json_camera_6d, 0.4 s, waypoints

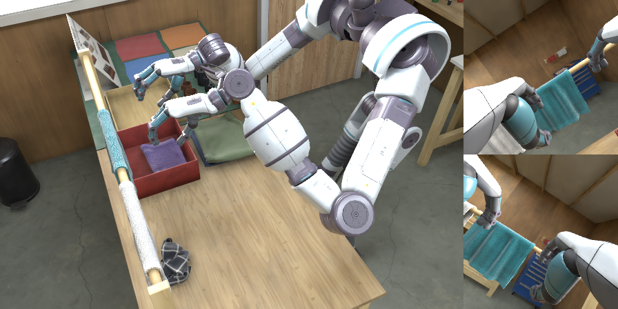R -253 -177 1303, -56 76 34, -71 -22 -67, 56, tips 22 20 153, 30 96 154, 6 96 154. L -178 -47 1161, -43 74 52, 84 11 53, 56, tips 21 -20 153, 30 -96 154, 6 -96 155. Base. Camera 1221, -4 -71 -71
{"right": {"position": [-0.253, -0.177, 1.303], "rotation": [0.435, 0.613, -0.659, -0.705, -0.223, -0.673], "gripper": 0.056, "thumb": [0.022, 0.020, 0.153], "index": [0.030, 0.096, 0.154], "middle": [0.006, 0.096, 0.154]}, "left": {"position": [-0.178, -0.047, 1.161], "rotation": [-0.330, -0.666, 0.668, 0.842, 0.113, 0.528], "gripper": 0.056, "thumb": [0.021, -0.020, 0.153], "index": [0.030, -0.096, 0.154], "middle": [0.006, -0.096, 0.155]}, "base": [0.000, 0.000, 0.000]}

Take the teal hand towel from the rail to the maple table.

{"right": {"position": [-0.328, -0.149, 1.197], "rotation": [0.433, 0.635, -0.640, -0.548, -0.379, -0.746], "gripper": 0.056, "thumb": [0.022, 0.020, 0.153], "index": [0.030, 0.097, 0.154], "middle": [0.006, 0.096, 0.154]}, "left": {"position": [-0.265, -0.020, 1.048], "rotation": [-0.329, -0.663, 0.672, 0.838, 0.123, 0.532], "gripper": 0.056, "thumb": [0.022, -0.019, 0.153], "index": [0.030, -0.096, 0.154], "middle": [0.006, -0.097, 0.155]}, "base": [0.000, 0.000, 0.000]}
